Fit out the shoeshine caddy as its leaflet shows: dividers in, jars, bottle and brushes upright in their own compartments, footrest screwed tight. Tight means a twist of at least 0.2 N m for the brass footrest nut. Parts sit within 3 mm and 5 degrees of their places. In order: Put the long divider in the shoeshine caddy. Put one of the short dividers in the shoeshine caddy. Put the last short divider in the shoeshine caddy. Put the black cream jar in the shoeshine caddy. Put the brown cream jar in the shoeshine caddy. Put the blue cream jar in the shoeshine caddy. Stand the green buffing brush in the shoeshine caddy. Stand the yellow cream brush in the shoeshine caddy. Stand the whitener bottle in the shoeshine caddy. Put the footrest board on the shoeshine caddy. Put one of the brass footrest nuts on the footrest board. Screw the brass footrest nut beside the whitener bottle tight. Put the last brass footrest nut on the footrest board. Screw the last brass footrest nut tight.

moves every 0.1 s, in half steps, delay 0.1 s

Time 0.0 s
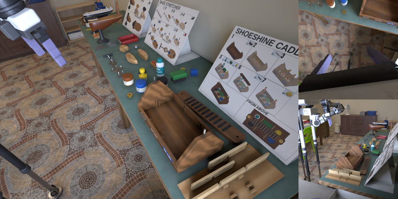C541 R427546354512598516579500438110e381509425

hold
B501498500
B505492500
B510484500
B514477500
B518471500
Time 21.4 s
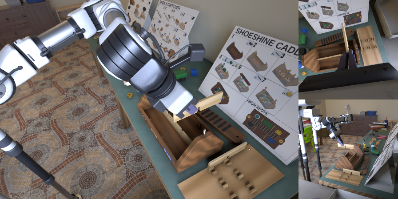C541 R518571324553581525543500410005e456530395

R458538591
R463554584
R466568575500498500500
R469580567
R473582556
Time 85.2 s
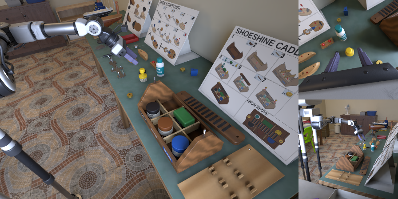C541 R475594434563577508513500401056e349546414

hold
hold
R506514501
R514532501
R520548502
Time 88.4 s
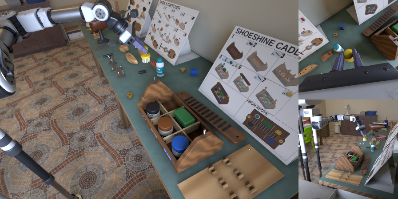C541 R491579424564577502504500400026e361538419

R565502413500512500500
R565500413499510498500
R565498413499510498500
R565500413500512500500
R565500413500512500500
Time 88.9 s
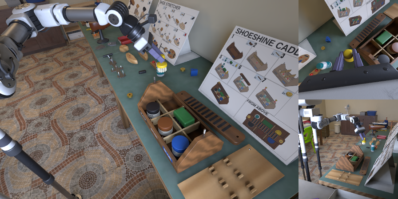C541 R508579400564577495494499400026e380535423

R565500413502510499500
R563500412500510500500
R560502409499512498500
R553504407499512498500
R544508402500512500500
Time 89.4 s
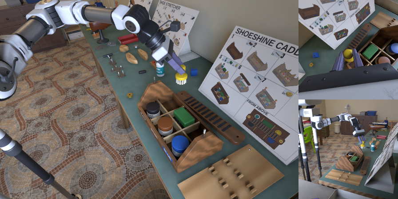C541 R525580377563577489483499401026e403532422

R536510398500512500500
R526514396500512500500
R517516395499510498500
R511518393499510498500
R506522394500512500500
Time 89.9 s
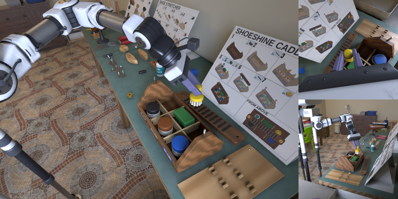C541 R532583349562577482473499404026e424533417

R503530409500510500500
R503536431500508500500
R501540460e527518488
R500540484e513514494
R499524498e501514502
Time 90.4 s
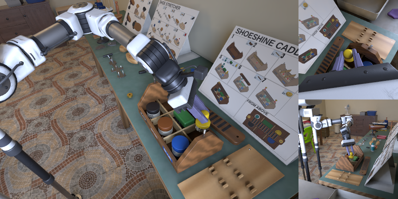C541 R533592331560577478467499406026e437537411

Re500504500
hold
R500500500
R500504500
R500520500
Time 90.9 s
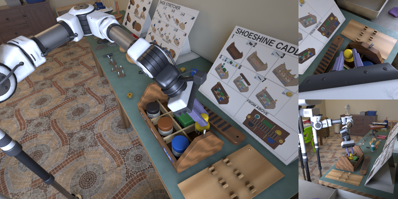C541 R533594331560577478467499406026e438538411

R498538501
R498554501
R500558500
R500548500
R500532500
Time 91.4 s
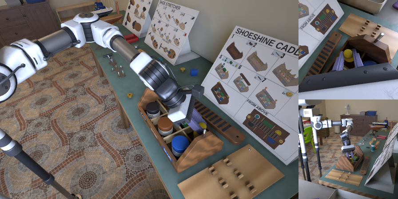C541 R533606331560577478467499406026e438545412

R500516500
R500504500
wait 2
R500500500
R500502500
R500506500502500499500
R500500500500500500500
hold
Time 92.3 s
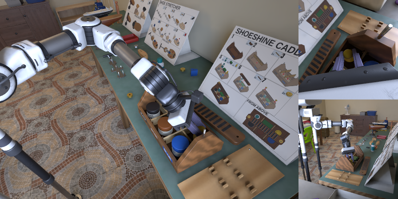C541 R533609331561577479467500406026e439548411

hold
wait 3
R500500500500500500514
hold
hold
hold
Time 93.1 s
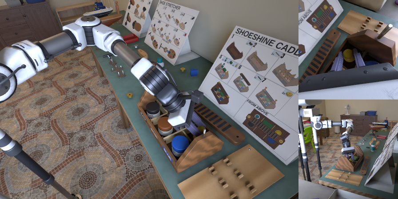C541 R533609331560577478467499406039e438548411

hold
R500488500
R498472501
R493458504502500499500
R484450506
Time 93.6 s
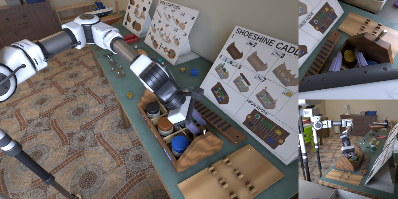C541 R533605332560577478467500406040e438546412

R475452507
R472458510
R478474508
R490490503
hold
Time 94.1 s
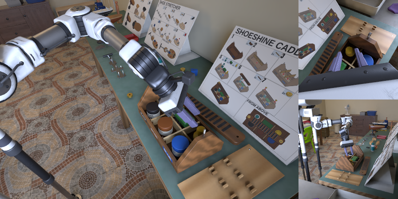C541 R527595333561577479467500406040e433540414

hold
R495496522500494500514
R490492547500488500500
R485488570500482500500e451484519
R480488583500478500500
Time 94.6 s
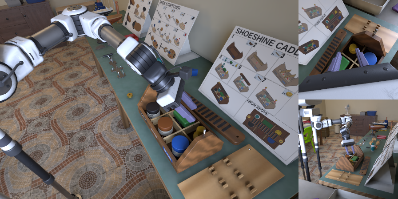C541 R525594340562577482472500404051e429539416

R476486597500474500500
R474484604500472500500
R474484607500470500500
R475484606500470500500e433486513
R475486606500472500500e435484509
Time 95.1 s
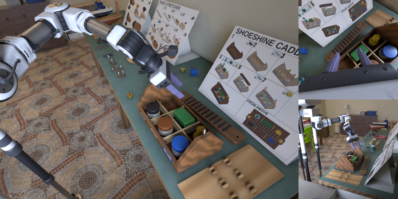C541 R519590366565576498497500400054e411536422

R474488607500472500500e434488508
R471492607500470500500
R473492605500470500500
R473494605501472502500
R473496605501472502500
